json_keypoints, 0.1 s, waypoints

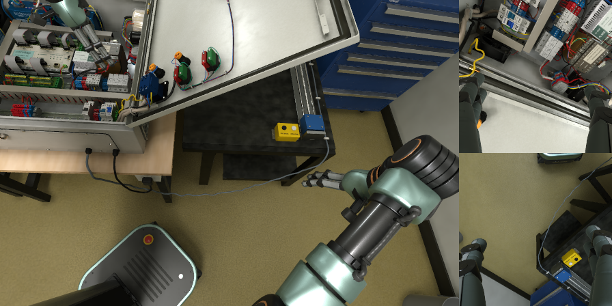R 544 -237 1034, 0 0 -100, 0 100 0, 126, tips 0 -75 146, 12 74 147, -12 74 147. L 430 496 1011, 22 -7 -97, 32 95 0, 126, tips 0 75 145, 12 -74 147, -12 -74 147. Camera 241 -80 1535, 38 17 -91, 68 -72 15
{"right": {"points": [544.6, -236.3, 1153.6, 544.4, -309.6, 1033.8, 544.3, -163.5, 1033.5], "thumb": [0.0, -74.9, 145.6], "index": [11.5, 73.6, 146.7], "middle": [-11.5, 73.6, 146.7]}, "left": {"points": [403.4, 505.1, 1127.7, 453.4, 565.4, 1011.0, 406.9, 426.9, 1011.0], "thumb": [0.0, 75.1, 145.4], "index": [11.5, -74.1, 146.5], "middle": [-11.5, -74.1, 146.5]}}

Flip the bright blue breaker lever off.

{"right": {"points": [544.4, -236.4, 1153.3, 544.4, -309.6, 1033.4, 544.3, -163.5, 1033.2]}, "left": {"points": [416.6, 509.6, 1120.7, 491.8, 545.6, 1007.7, 385.4, 445.8, 999.5]}}
